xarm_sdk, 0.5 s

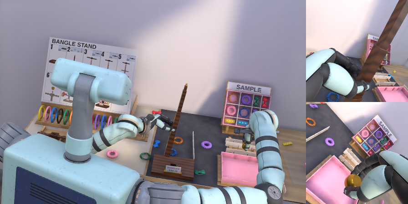R 651 -353 935, 0 0 -100, 96 28 0, 21, tips 13 23 104, 18 56 105, 3 56 105. L 601 -78 940, 33 -86 -39, -94 -35 -2, 10, tips 15 -26 105, 18 -49 106, 6 -48 104. Base. Camera -542 -430 1801, 79 31 -53, 41 -91 9
right.set_servo_cartesian([650.7, -353.4, 935.1, 179.9, 0.0, 106.4])
right.set_gripper_position(220)
right.move_thumb(12.9, 22.5, 104.3)
right.move_index(17.8, 55.9, 105.0)
right.move_middle(3.3, 56.1, 104.5)
left.set_servo_cartesian([600.8, -77.9, 940.5, -177.4, -66.9, -71.7])
left.set_gripper_position(107)
left.move_thumb(15.1, -25.6, 104.7)
left.move_index(17.6, -48.6, 106.0)
left.move_middle(5.6, -48.1, 104.4)
base.move(0.0, 0.0, 0.0)

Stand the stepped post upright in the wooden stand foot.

right.set_servo_cartesian([650.6, -353.1, 935.1, 179.9, 0.0, 106.4])
right.set_gripper_position(67)
right.move_thumb(14.4, 38.4, 99.4)
right.move_index(17.3, 46.5, 102.6)
right.move_middle(3.8, 51.4, 103.0)
left.set_servo_cartesian([607.8, -99.0, 894.3, -177.3, -69.8, -71.3])
left.set_gripper_position(0)
left.move_thumb(20.1, -67.6, 78.7)
left.move_index(16.0, -19.7, 89.0)
left.move_middle(4.6, -37.1, 98.4)
base.move(-0.1, -0.2, 0.0)
